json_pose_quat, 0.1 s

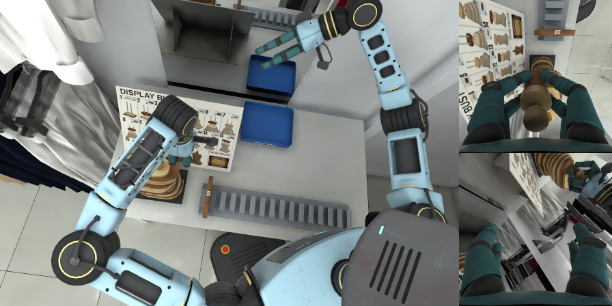R 585 -85 475, 23 74 -64, -52 65 56, 112, tips 19 -66 131, 19 66 131, -19 66 131, -19 -66 131. L 456 200 309, 0 1 -100, -88 47 0, 13, tips 20 14 129, 19 -15 130, -19 -15 130, -19 16 130. Base. Camera 203 226 1006, 28 -20 -94, -35 -93 9
{"right": {"position": [0.585, -0.085, 0.475], "rotation": [0.217, -0.204, 0.881, 0.367], "gripper": 0.112, "thumb": [0.019, -0.066, 0.131], "index": [0.019, 0.066, 0.131], "middle": [-0.019, 0.066, 0.131], "ring": [-0.019, -0.066, 0.131]}, "left": {"position": [0.456, 0.200, 0.309], "rotation": [0.004, -0.515, 0.857, 0.003], "gripper": 0.013, "thumb": [0.020, 0.014, 0.129], "index": [0.019, -0.015, 0.130], "middle": [-0.019, -0.015, 0.130], "ring": [-0.019, 0.016, 0.130]}, "base": [0.000, 0.000, 0.000]}

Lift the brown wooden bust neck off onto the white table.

{"right": {"position": [0.585, -0.084, 0.475]}, "left": {"position": [0.444, 0.130, 0.316], "rotation": [0.002, -0.512, 0.859, -0.001], "gripper": 0.000, "thumb": [0.018, 0.008, 0.127], "index": [0.019, -0.005, 0.126], "middle": [-0.019, -0.005, 0.126], "ring": [-0.019, 0.004, 0.125]}}
